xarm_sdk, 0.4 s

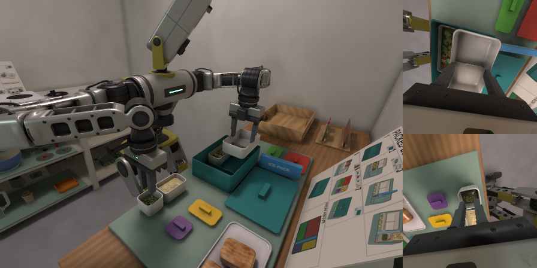R 276 -293 95, 0 0 -100, -100 2 0, 20. L 385 60 146, 0 1 -100, 100 -2 0, 66. Base. Camera 607 -533 449, -51 74 -44, 81 58 4
right.set_servo_cartesian([275.7, -292.8, 94.7, 180.0, 0.0, -91.3])
right.set_gripper_position(158)
left.set_servo_cartesian([385.1, 60.3, 145.7, -179.8, -0.5, 88.8])
left.set_gripper_position(508)
base.move(0.0, 0.0, 0.0)

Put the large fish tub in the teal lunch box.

right.set_servo_cartesian([275.6, -293.1, 94.8, 180.0, 0.2, -91.3])
left.set_servo_cartesian([386.8, 60.6, 118.2, -179.8, -0.5, 88.8])
left.set_gripper_position(577)
